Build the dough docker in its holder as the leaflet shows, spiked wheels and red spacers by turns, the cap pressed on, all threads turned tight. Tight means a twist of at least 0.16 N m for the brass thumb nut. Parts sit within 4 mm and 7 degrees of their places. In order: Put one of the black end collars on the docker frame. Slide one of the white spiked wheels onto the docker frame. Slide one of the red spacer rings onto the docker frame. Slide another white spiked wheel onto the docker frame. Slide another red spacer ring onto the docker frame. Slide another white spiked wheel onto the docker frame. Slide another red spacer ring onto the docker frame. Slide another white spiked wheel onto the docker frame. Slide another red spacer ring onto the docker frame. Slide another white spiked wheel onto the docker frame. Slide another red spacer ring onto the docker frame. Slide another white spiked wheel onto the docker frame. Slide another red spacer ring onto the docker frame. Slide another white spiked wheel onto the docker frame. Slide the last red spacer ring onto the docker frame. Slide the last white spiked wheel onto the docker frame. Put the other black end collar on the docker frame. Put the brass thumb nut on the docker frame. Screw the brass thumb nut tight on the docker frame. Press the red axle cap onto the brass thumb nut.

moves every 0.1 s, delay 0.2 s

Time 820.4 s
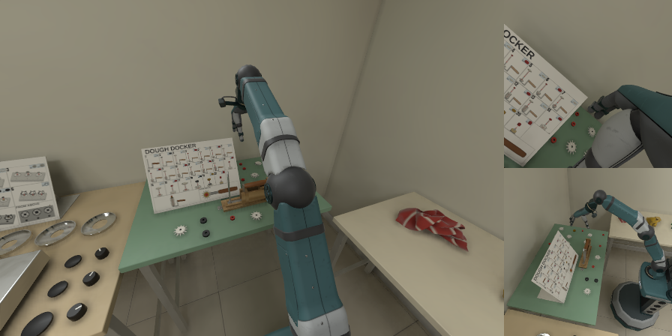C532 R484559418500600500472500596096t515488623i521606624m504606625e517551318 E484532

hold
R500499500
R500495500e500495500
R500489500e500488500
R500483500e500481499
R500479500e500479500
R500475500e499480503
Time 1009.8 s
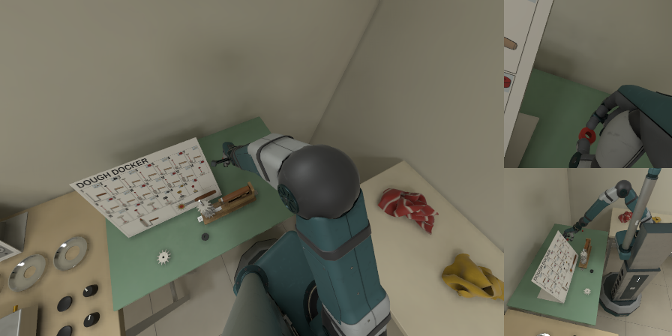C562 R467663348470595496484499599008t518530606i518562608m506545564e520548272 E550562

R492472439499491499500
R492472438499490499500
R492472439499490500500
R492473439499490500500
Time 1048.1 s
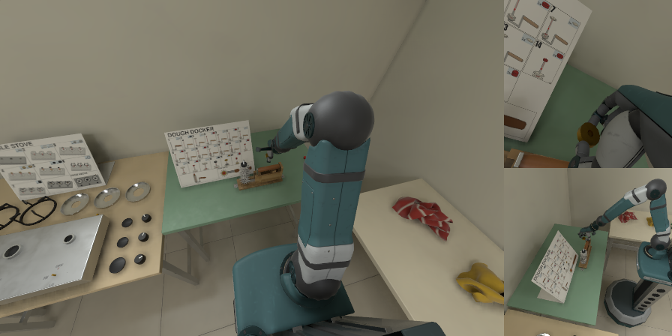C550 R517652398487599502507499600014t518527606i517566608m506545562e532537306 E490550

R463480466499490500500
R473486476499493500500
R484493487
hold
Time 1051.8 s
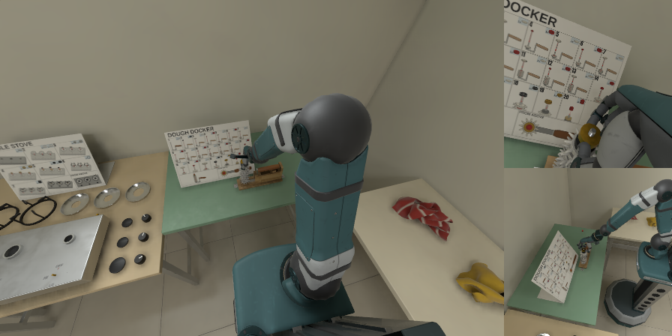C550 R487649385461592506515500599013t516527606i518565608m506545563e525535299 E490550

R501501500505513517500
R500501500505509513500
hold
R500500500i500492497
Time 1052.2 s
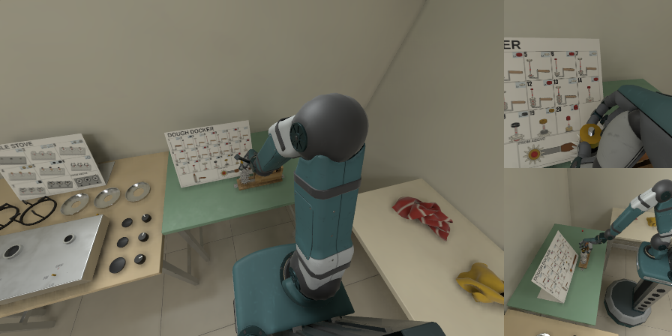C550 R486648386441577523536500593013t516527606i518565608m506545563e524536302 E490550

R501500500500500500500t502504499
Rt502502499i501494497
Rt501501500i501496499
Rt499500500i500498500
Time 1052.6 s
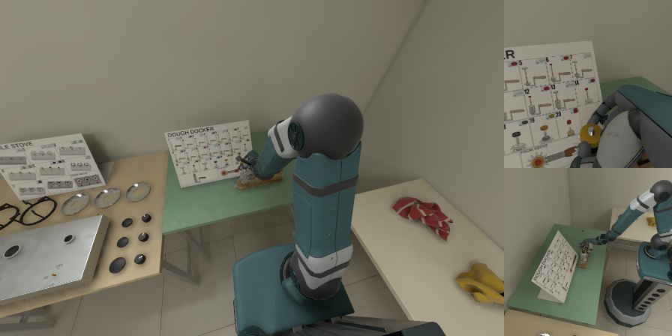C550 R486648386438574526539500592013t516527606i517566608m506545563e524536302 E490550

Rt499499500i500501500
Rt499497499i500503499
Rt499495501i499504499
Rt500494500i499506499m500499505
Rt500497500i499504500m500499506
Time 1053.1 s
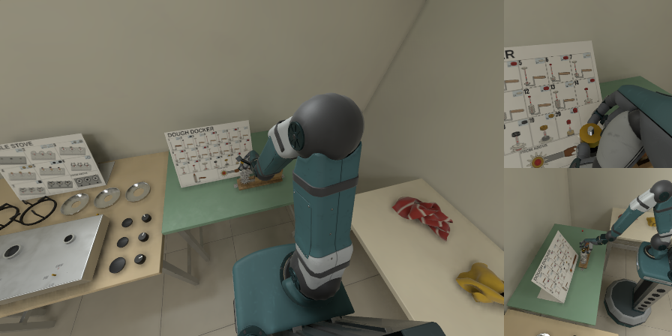C550 R486649386438575526539500592018t516524606i517569608m506545563e524536302 E490550

Rm500500506
R500499500t501501500m500500505
R504493500500501500500i500499500m500501505
R508487499500502500500m500500504
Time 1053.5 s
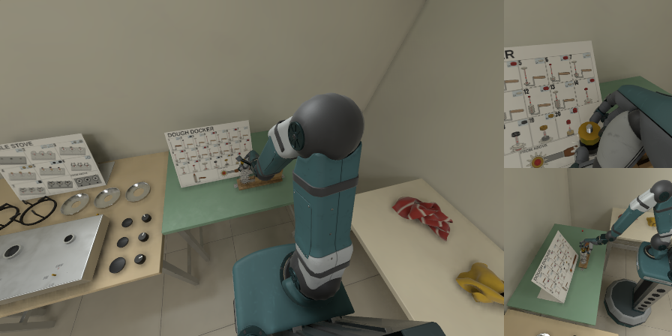C550 R486648386438574526539500592023t516521606i516573608m506544568e524536302 E490550

R507489498m500500504
Rm500499502
hold
R500500501
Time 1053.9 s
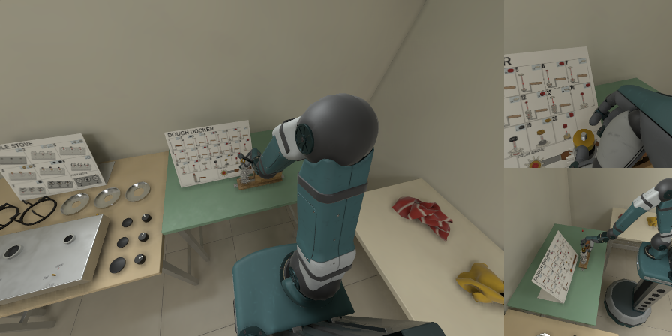C550 R488645385439574527540500592021t517522606i517572608m506544574e526534298 E490550

hold
Rt500498504i499504506
Rt501489513i498514514
Rt501478517i498525516
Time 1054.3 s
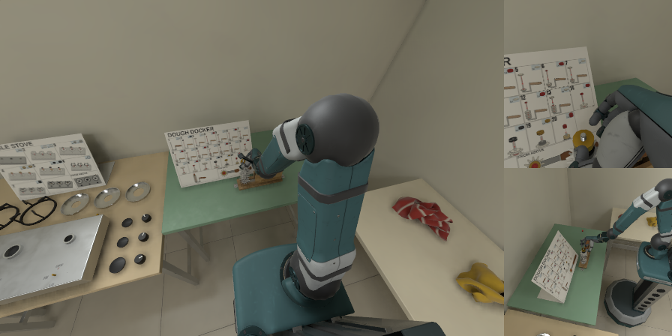C550 R488645385439574527540500592021t517522607i517572608m506543574e526534298 E490550

Rt500471511i500527508
Rt500477503i501516501
Rt498488499i501506498
hold
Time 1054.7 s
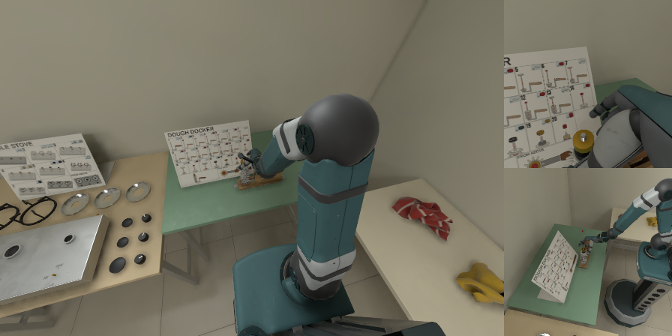C550 R488645385439574527540500592067t517492624i515604624m506543574e526534298 E490550

hold
hold
R499499501498496494500t499513501i500492500
R498498502495490486500t500517501i500489500
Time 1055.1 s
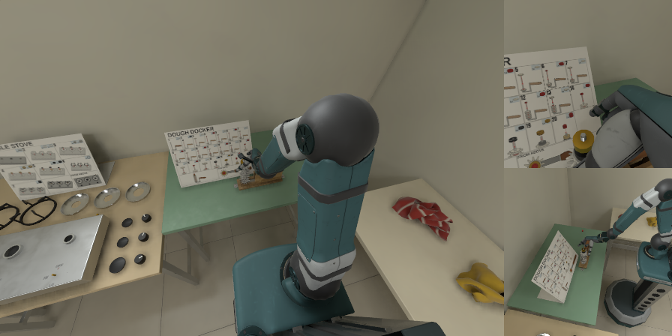C550 R488645385439574527540500592069t516488623i515601625m506543574e526534298 E490550

R496497503493482476500t500515501i500489500
R496497503493474471500t500513500i500489500
R495497503496468468500t500514500i500488500
R494498502499463468500t500513500i500489500
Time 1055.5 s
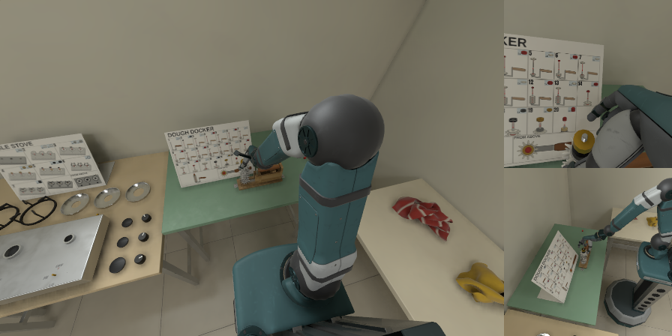C550 R488645386460591508517499599044t515507624i515588626m506543574e527534296 E490550

R493498500504460470500t500510500i500489500
R494499499508459471500t500502500i500497500
R495500497512459473500t500501500i500496500
R495501496516460475500t500499500i500499500
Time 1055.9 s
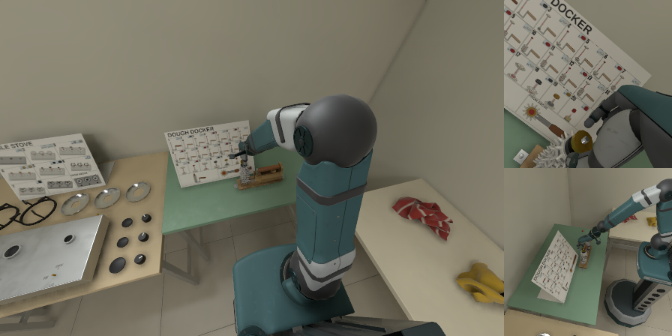C550 R488644386501600502463499593024t515519624i515575626m506543574e525534297 E490550

R496502494520462476500t500505499i500492499m500500499
R497502493525464477500t500503500i500498500m499500500
R498503493529468480500t500506499i500494499m500500499
R499504493531473482500t500500501i500502500m500500501
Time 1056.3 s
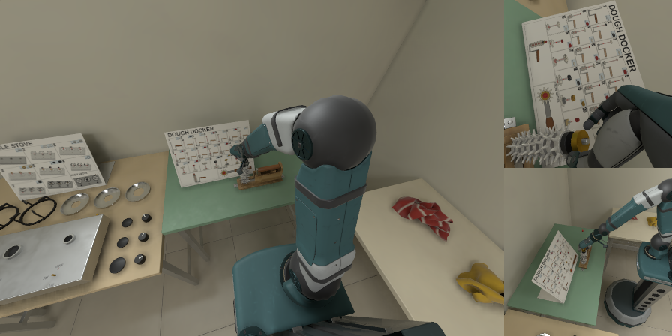C550 R487644385525589537419499559020t515522624i515570625m506543574e524533295 E490550

R500504495527481486500t500499500
R501503496521488491500t500503500i500497500
R500502498512494496500t500501500i500496500
hold
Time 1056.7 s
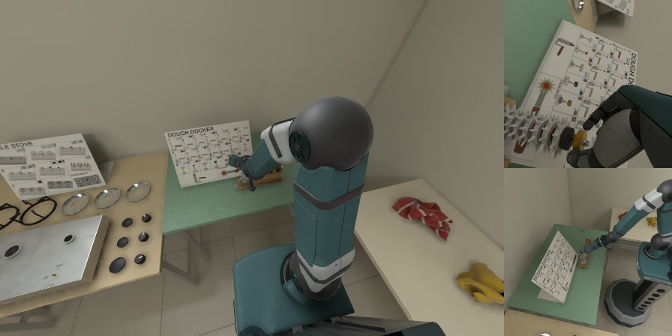C550 R487645385525563574405500532019t515522624i515571625m506543575e523534296 E490550

Rt500499500i500496500
hold
Ri500496500
Ri500496500
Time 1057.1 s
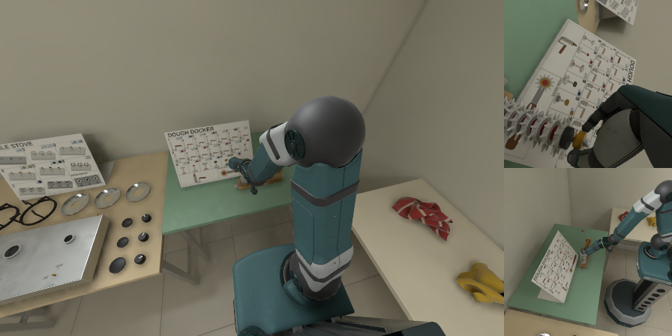C550 R487645384524560577405500530017t515522624i515565625m506543575e522535297 E490550

Rt500503500i500498500
Rt501509498i501494498m500500498
Ri501495498m500500497
R501500500499501500500t500509498i501493498m500500497
R500499502492504503500t500508499m500500497
R500497503483509506500i501492498m500500497
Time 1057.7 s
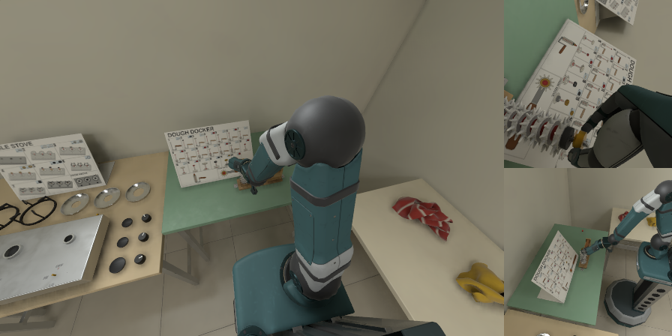C550 R487645384524560577405500530014t516524624i516564625m506543572e522535297 E490550

R500496505474517512500m500500497
R500496507469525517500t501509498i501492498m500500497
R501496508468533521500t502510498i501491498m500500497
R503497507471538524500m500500497
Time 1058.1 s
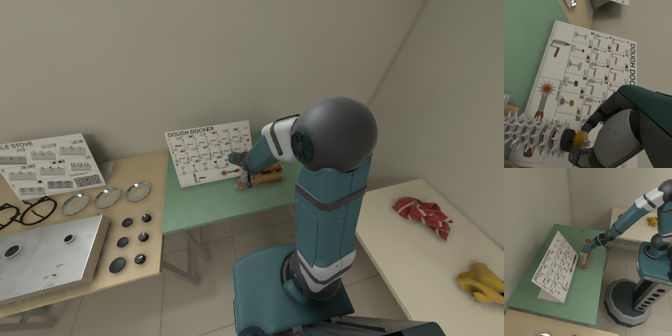C550 R487645385526584547414498551014t514524624i516564625m506543568e524533295 E490550

R504498505476542526500m500500497
R505499504482544528500t502510498i501490497m500500497
R506500503487545530500t502508499i501492498m500501498
R508501501492545532500i501493498
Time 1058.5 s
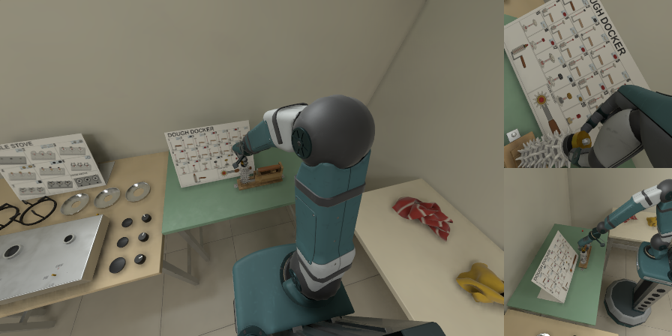C550 R487644386505600503457499590014t515525624i516563625m507544564e525534297 E490550

R508502499497543534500t502510498i501491498m500501499
R508503497502540536500t502511497i501490497
R507504496507534537500t502512497i502488496
R506505496511529537500t502513497i502486496
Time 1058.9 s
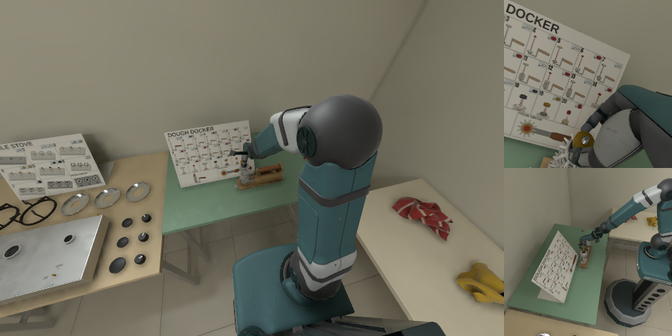C550 R488644386465594505510499599014t515525624i516564625m507545563e526534296 E490550

R505504496511520531500t502515496i502485495
R504503497510513523500
R502502498506506512500
R501501499503502505500
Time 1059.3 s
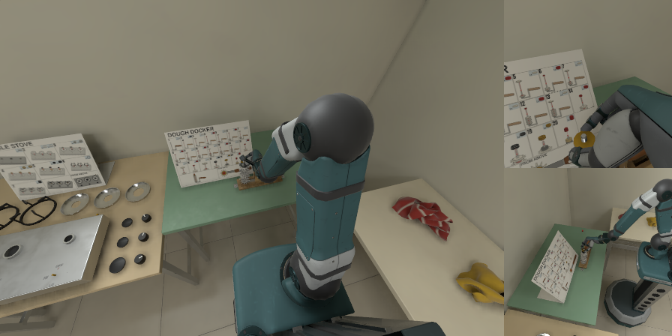C550 R489645385433566534546500589013t515526624i516563625m507545563e526535299 E490550

hold
R500500500500500500500
hold
hold
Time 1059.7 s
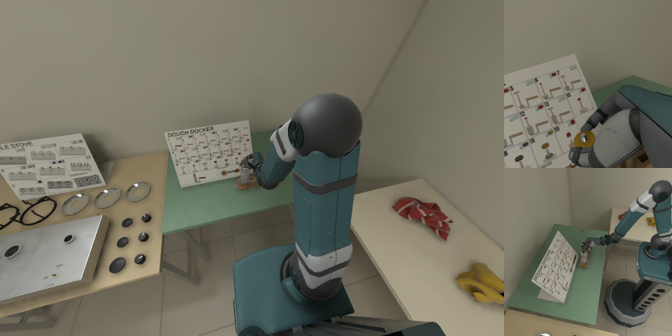C550 R489645385430560539549500587013t515526624i516563625m507545563e525536303 E490550

R500499501496496492500t502511498i502489497
R499498502492492483500t500504499i500496499
R497496503489484474500t500499500i500501500
R496496504488477467500t499497500i500503500
R495496505491469463500t499496500i500505500
